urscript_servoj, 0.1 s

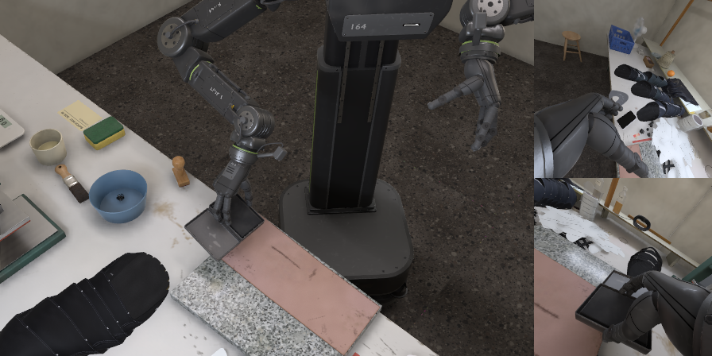R joints -16 56 -17 125 2 -72 96, 401 -345 107, 19 9 -98, 69 -72 7, 63, tips 13 3 105, 20 75 106, 5 81 106, -8 36 47, -18 35 42. L joints 120 38 -107 128 -121 69 -2, 508 36 448, 47 -71 -52, -61 -69 39, 81, tips 13 10 103, 18 -89 104, 3 -90 105, -11 -90 102, -24 -88 86. Torso joints 778. Camera 1204 -304 1108, -67 2 -74, 4 100 -1
servoj([-0.2706, 0.9772, -0.2950, 2.1813, 0.0315, -1.2653, 1.6699]) # right
rq_move(56) # right
set_thumb([0.013, 0.003, 0.105]) # right
set_index([0.020, 0.075, 0.106]) # right
set_middle([0.005, 0.081, 0.106]) # right
set_ring([-0.008, 0.036, 0.047]) # right
set_little([-0.018, 0.035, 0.042]) # right
servoj([2.1031, 0.6691, -1.8761, 2.2307, -2.1046, 1.1960, -0.0418]) # left
rq_move(0) # left
set_thumb([0.013, 0.010, 0.103]) # left
set_index([0.018, -0.089, 0.104]) # left
set_middle([0.003, -0.090, 0.105]) # left
set_ring([-0.011, -0.090, 0.102]) # left
set_little([-0.024, -0.088, 0.086]) # left
set_torso([0.778])

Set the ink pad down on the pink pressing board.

servoj([-0.1849, 0.8024, -0.3957, 2.1005, -0.1134, -1.1550, 1.7326]) # right
rq_move(105) # right
set_thumb([0.016, 0.050, 0.093]) # right
set_index([0.018, 0.054, 0.105]) # right
set_middle([0.005, 0.052, 0.100]) # right
set_little([-0.018, 0.035, 0.043]) # right
